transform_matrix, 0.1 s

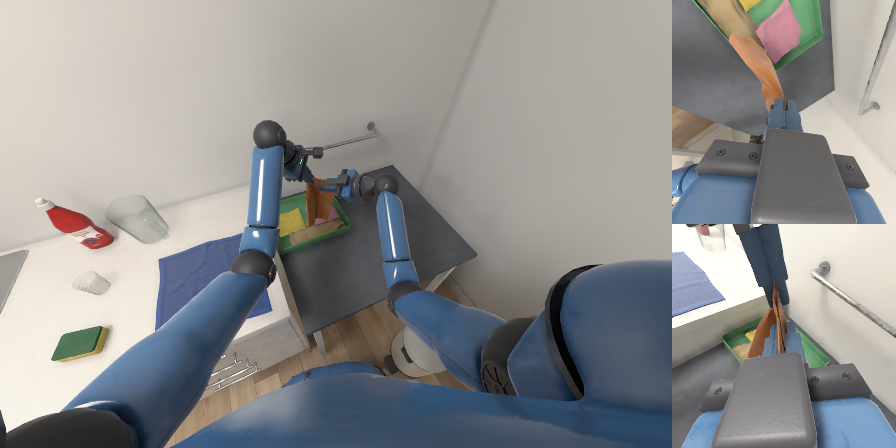R 680 -71 1071, 54 77 -34, 83 -40 40, 9. L 687 -25 1103, 30 -37 -88, 83 -35 43, 4. Base. Head -10 52. Camera 105 -13 1596, 60 -11 -79, -17 -98 0
right matrix: -0.171 0.826 0.537 0.680 0.491 -0.401 0.773 -0.071 0.854 0.396 -0.337 1.071; gripper: 0.009
left matrix: 0.471 0.829 0.302 0.687 0.860 -0.354 -0.368 -0.025 -0.198 0.433 -0.880 1.103; gripper: 0.004
base: 0.000 0.000 0.000
head: -0.176 0.909

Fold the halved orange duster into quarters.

right matrix: -0.191 0.849 0.493 0.684 0.518 -0.340 0.785 -0.074 0.834 0.405 -0.374 1.071; gripper: 0.010
left matrix: 0.443 0.848 0.290 0.687 0.863 -0.315 -0.395 -0.027 -0.243 0.425 -0.872 1.103; gripper: 0.000
